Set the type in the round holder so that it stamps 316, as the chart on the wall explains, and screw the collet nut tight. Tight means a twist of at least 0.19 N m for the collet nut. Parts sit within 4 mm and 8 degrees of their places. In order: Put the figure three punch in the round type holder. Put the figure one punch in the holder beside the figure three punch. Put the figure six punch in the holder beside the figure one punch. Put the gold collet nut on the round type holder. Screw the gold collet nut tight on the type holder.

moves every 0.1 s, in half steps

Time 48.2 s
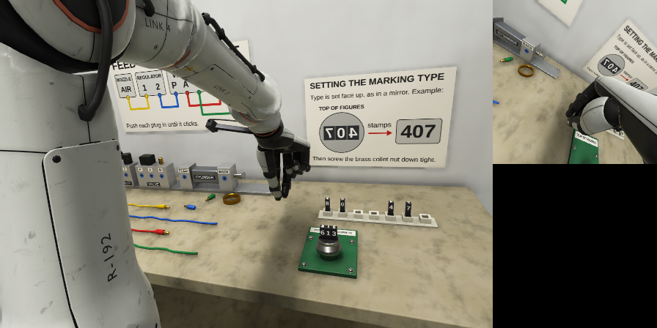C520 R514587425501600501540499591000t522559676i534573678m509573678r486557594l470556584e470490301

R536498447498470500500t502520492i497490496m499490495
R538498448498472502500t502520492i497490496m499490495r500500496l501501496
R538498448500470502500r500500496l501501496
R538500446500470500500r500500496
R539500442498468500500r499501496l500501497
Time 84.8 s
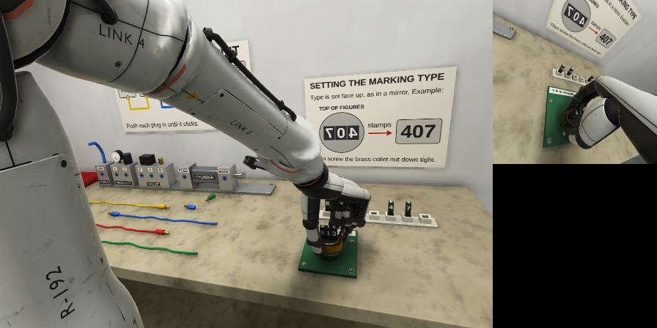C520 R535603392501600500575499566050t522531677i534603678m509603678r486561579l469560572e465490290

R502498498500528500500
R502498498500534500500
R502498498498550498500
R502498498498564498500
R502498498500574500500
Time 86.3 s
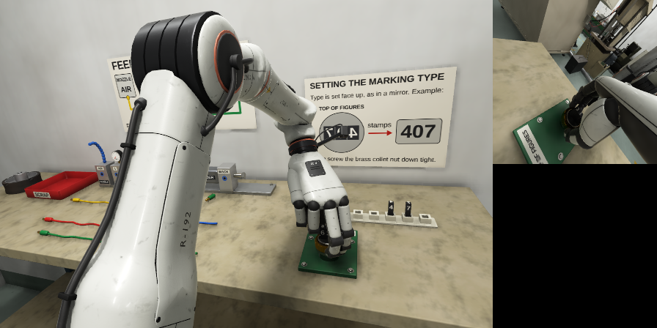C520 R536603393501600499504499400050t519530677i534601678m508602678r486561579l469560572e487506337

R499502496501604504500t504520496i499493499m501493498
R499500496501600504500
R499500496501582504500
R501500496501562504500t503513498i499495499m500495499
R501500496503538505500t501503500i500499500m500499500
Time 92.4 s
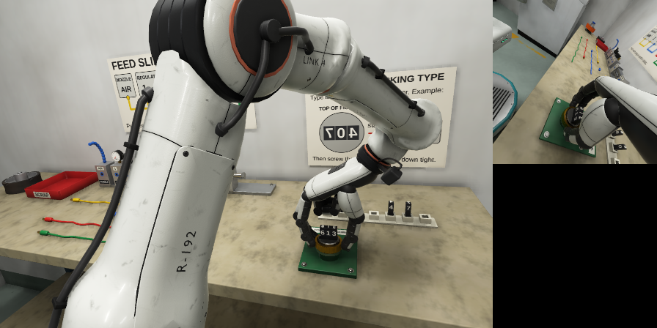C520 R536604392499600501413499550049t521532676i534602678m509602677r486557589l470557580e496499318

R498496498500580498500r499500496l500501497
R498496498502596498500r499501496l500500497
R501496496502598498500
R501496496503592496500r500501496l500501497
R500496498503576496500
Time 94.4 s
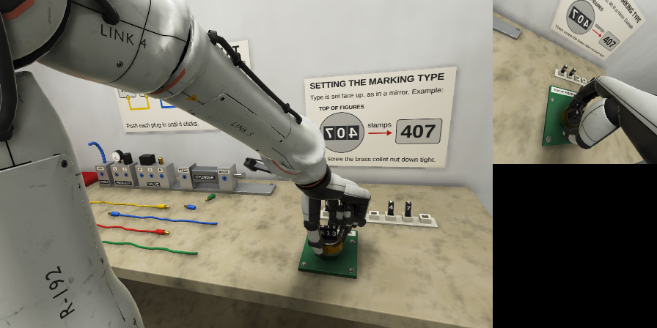C520 R535604392501600500572499570049t522531677i534602678m509602678r485561580l469559572e465490290

R502498498500528500500
R502498498498528500500
R502498498498528500500t500532491i498484496m499485495
R500498498500542500500
R502498498500560500500
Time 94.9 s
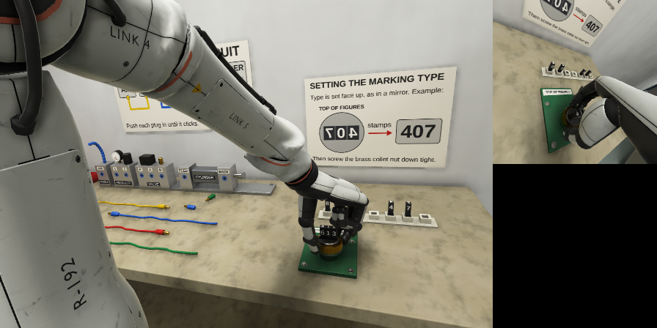C520 R535604392501600500589499545049t522531677i534602678m508602678r485561580l469559572e466490292

R502498498498572500500
R502498498498584500500
R502498498498596500500
R502498498498602502500
R503498496498602502500
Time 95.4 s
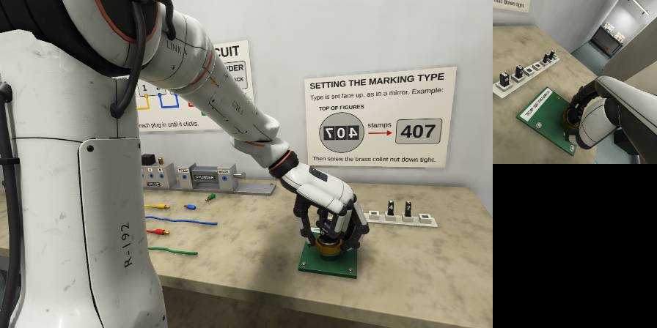C520 R536604393501600500594499465049t521530677i534601678m508601678r485561580l469559572e473492312

R503498496498602502500
R503500496497604504500
R501500496497604504500
R501500496499602504500
R501500496499604504500
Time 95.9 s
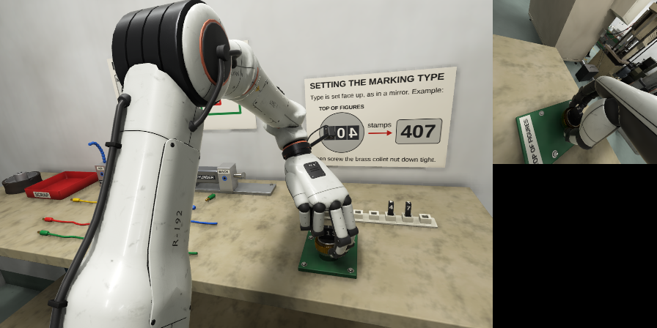C520 R536604393501600499524499403049t520530676i534601678m508601678r485561580l469559572e484503335

R501500496499604504500
R501500496501592504500
R499498496501582504500
R497498495501568504500t509533492i498487497
R496498497504556503500
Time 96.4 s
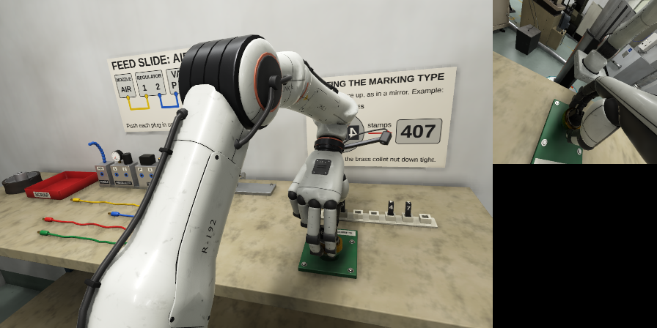C520 R536604392500600498446498416049t513531676i535599677m509602678r485561580l469559572e497511340

R496498497504548503500t514533492
R494498499504540503500t518533492m499483495
R496498499502526502500t521534492
hold
Rt522534492i496487497m500486496
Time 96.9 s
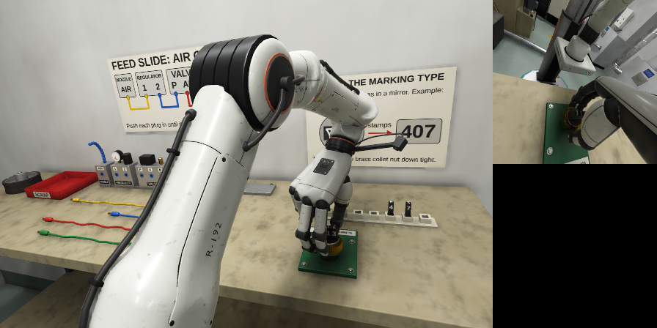C520 R536604393499600499426498433047t510531675i535600677m508601677r485561580l469559572e500511339

hold
Rt517530493i497488497m500488496
R501498496502506500500t509512499i499495499m499495499
Rt499500500i501500500m499500500
Rt500499500i500501500m500501500
Rt501499500i500502500m500502500
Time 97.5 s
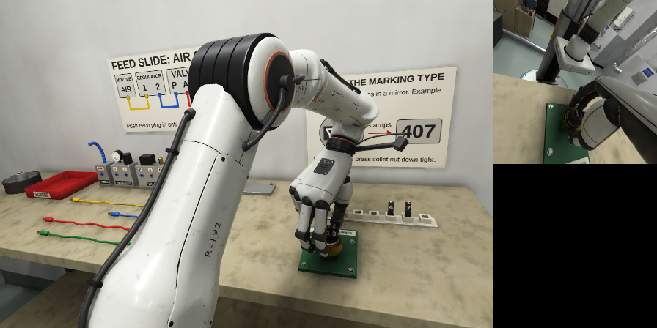C520 R536604392499600499425499434051t507529675i535601678m508602678r485561580l469559572e500511338

Rt502499500i500503500m500502500
Rt503496500i500504500m500504500r500500501l500500501
Rt508492500i499507500m501509499r500500504l500499502
Rt510494501m501506500r500498505l501497507
Rt508498501i499504500r500497509l501498504
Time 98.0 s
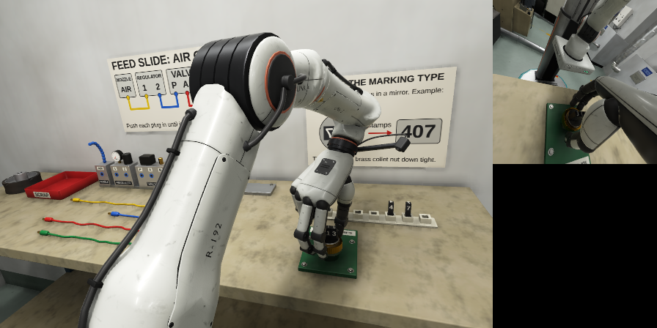C520 R536604392499600499424499435066t516522676i534608678m509610677r486560583l469558575e500511338

Rt505500501i499503501m500501501r500498507l501498507
R500488498t503495500i500508500m500506500r500501505l501499506
R500474498t502494500i500507500m500507500r500500503l501499506
R498454498m500505500r500500503l501500503
R496438497r500499502
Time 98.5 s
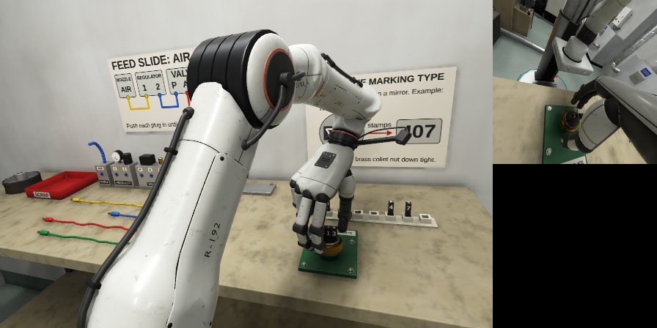C520 R536599392499600500424499435079t521517677i534617678m509617678r486558592l470556584e499510337

R497428495r500499502
R495424493
R490430488
R487440481
R487456481
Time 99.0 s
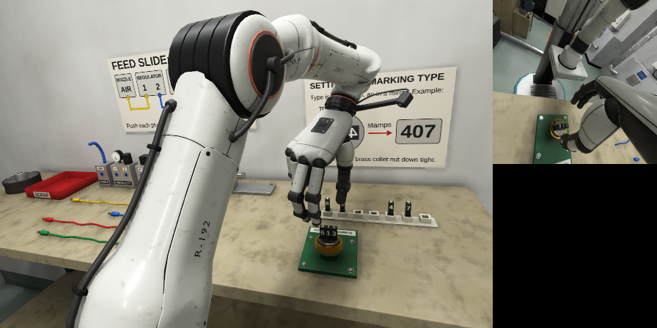C520 R534580390499600500424500435080t521516677i534617678m509617678r486557594l470556584e496506332

R491472484
R494488491
hold
hold
hold
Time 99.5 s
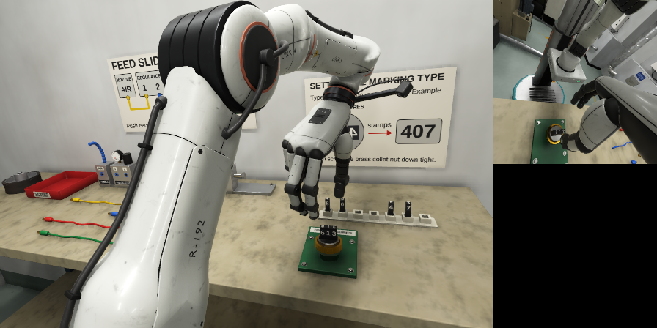C520 R533576388499600500424499435080t521516677i534617678m509617678r486557594l470556584e495504331

hold
hold
hold
hold
hold
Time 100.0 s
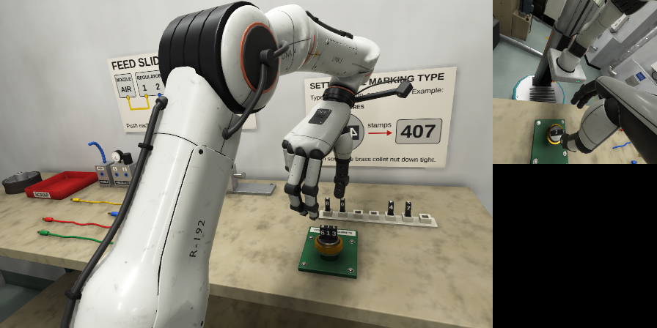C520 R533576388499600500424499435080t521516677i534617678m509617678r486557594l470556584e495505331

hold
hold
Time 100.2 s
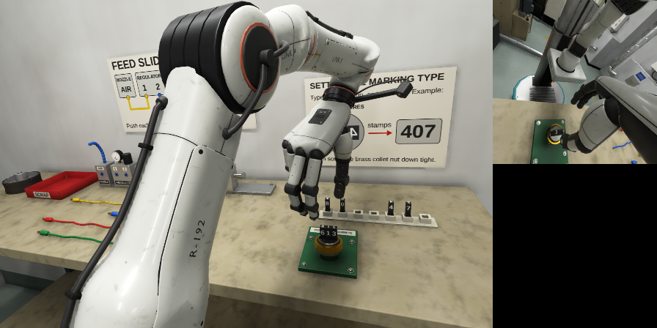C520 R533576388499600500424499435080t521516677i534617678m509617678r486557594l470556584e495505331

hold
hold
hold
hold
hold
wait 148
done
